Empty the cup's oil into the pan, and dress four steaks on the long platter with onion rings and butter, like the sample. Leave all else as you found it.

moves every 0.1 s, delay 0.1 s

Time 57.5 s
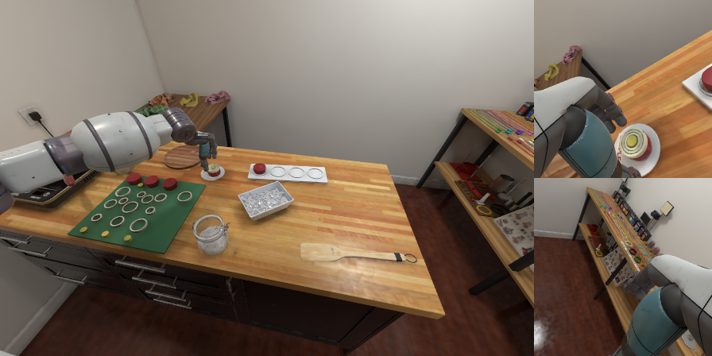C541 R659558286500600500584500554119t521486652i530630654m506630655e663551169 L435635425500600500491500400067t521486653i530399655m505398655e360567310 E512541

L445500489500497500500e475491472
L445501489499497500500
L445500489500497500500
L445500489500496500500
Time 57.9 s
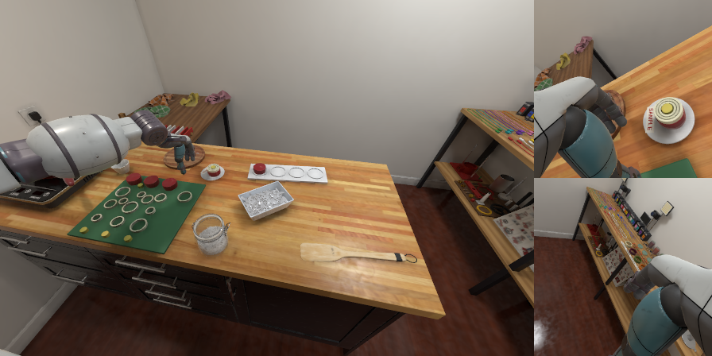C541 R659558286500600500584500554119t521486652i530630654m506630655e663551169 L412634421500600500495500400067t521486653i530399655m505398655e349563298 E512541

L445500489500496500500
L445500490500497500500
L446503490500497500500
L449506491500497500500
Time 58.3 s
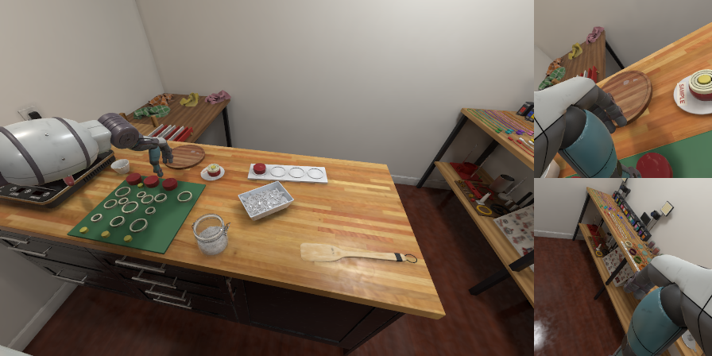C541 R659558286500600500584500554119t521486652i530630654m506630655e663551169 L390634416500600500500500400067t521486653i530399655m505398655e342560287 E512541

L461511492
L478517496500499500500
L491517498e500500500
L499511500
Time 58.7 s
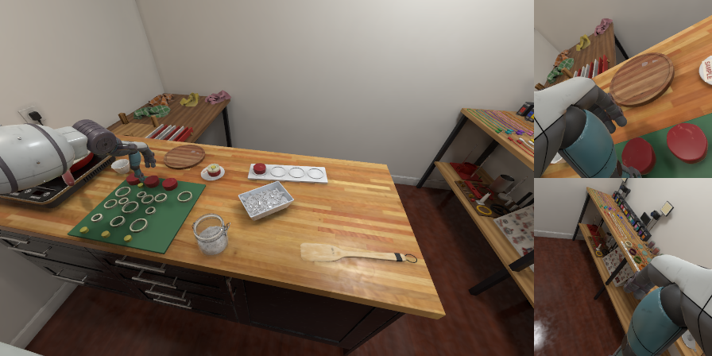C541 R659558286500600500584500554119t521486652i530630654m506630655e663551169 L374640413501600500503500400067t521486653i530399655m505398655e339559281 E512541

hold
hold
hold
L499509500
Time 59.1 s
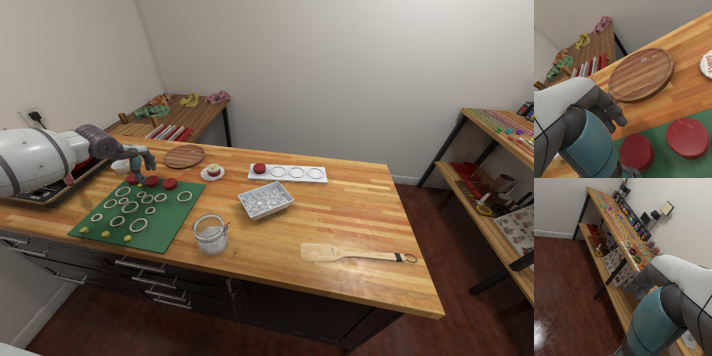C541 R659558286500600500584500554119t521486652i530630654m506630655e663551169 L374641413500600500503500400067t521486653i530399655m505398655e338559281 E512541

L500518501
L500524500
L501520501
L500512500
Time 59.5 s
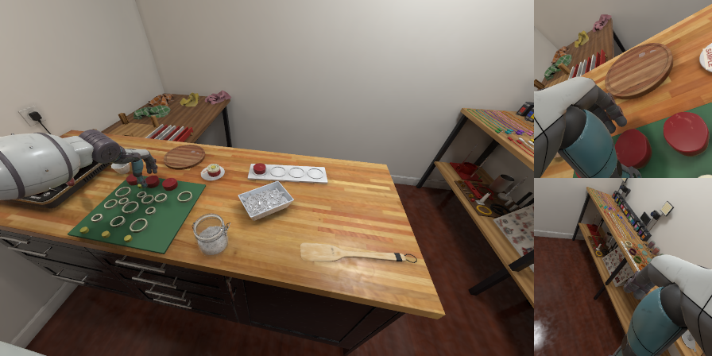C541 R659558286500600500584500554119t521486652i530630654m506630655e663551169 L373647413500600500503500400067t521486653i530399655m505398655e339561282 E512541

hold
hold
hold
hold
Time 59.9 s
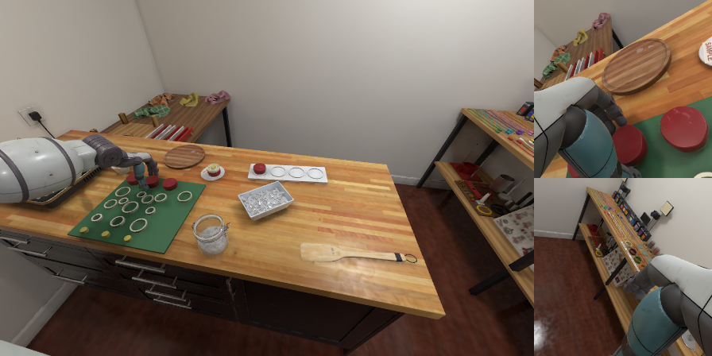C541 R659558286500600500584500554119t521486652i530630654m506630655e663551169 L373650413500600500503500400067t521486653i530399655m505398655e340562283 E512541

Lt500496500i500504500m500504500
Lt500495500i500505500m500505500
Li500505500m500505500
Lt500496500i500505500m500505500
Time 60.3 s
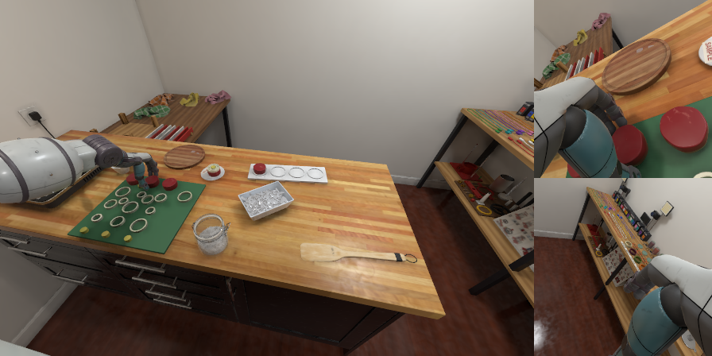C541 R659558286500600500584500554119t521486652i530630654m506630655e663551169 L373650413500600500503500400062t521483653i530402655m506401655e340562283 E512541

Lt500496500i500505500m500505500
Lt500496500i500501500m500505500
Lt500501500i500499500m500505500
Lm500505500
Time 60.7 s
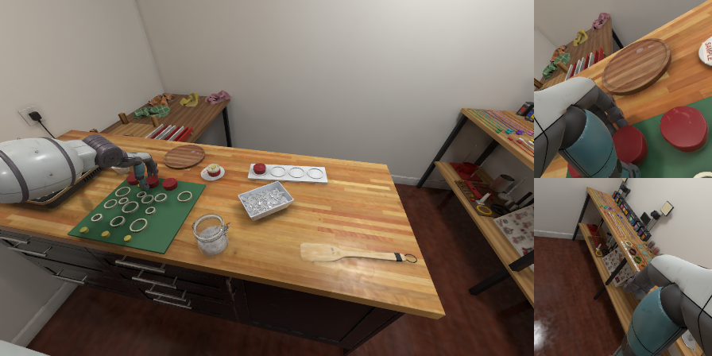C541 R659558286500600500584500554119t521486652i530630654m506630655e663551169 L373650413500600500503500400054t521481654i530405655m506408655e340562283 E512541

Lm500505500
Lt501497500i500502500m500501500
Lt501492499i500504499m500500499
Lt500491499
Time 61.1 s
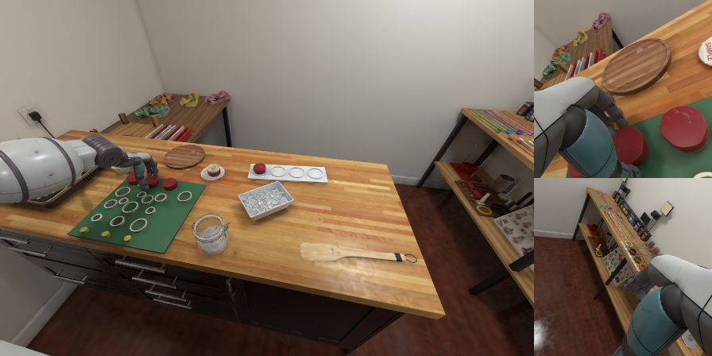C541 R659558286500600500584500554119t521486652i530630654m506630655e663551169 L373650413500600500503500400054t521482654i530404655m506412655e340562283 E512541

Li500504500m500502499
Lm500503499
hold
hold
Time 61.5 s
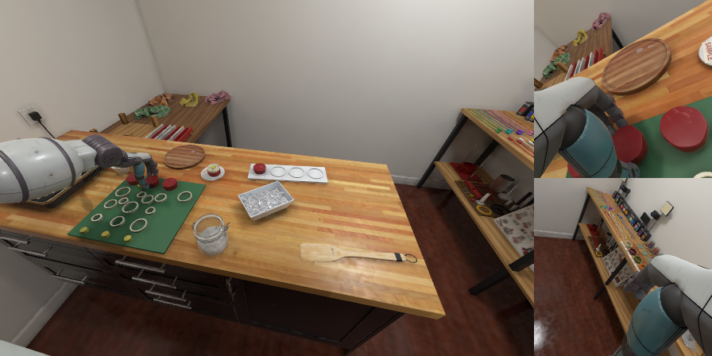C541 R659558286500600500584500554119t521486652i530630654m506630655e663551169 L373650413500600500503500400051t521479653i530406655m505410654e340562283 E512541

L501490500
L502478501
L510464502
L521459503499501500500
